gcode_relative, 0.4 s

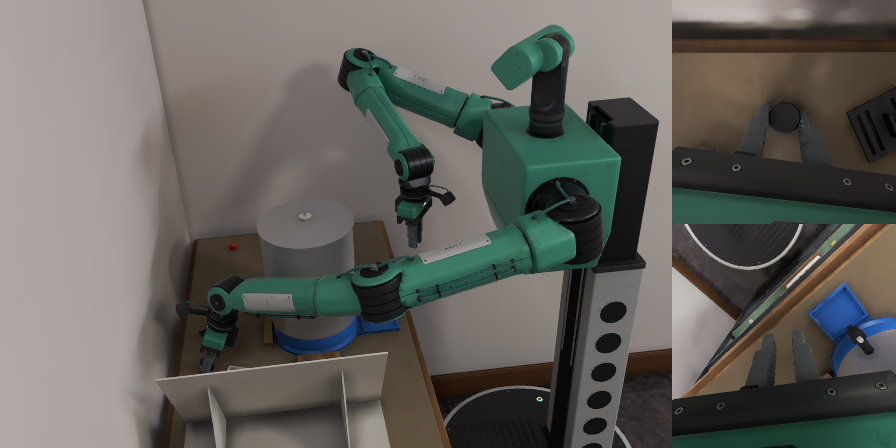R 336 -60 211, 0 0 -100, 54 84 0, 18. L 858 109 41, 37 -7 -93, -18 -98 0, 31. Base. Camera 596 1415 1150, -4 -86 -51, -99 8 -6

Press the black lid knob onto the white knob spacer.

T2 G91 G1 X0.1 Y5.2 Z17.5 A0.0 B0.1 C3.0 S0.0
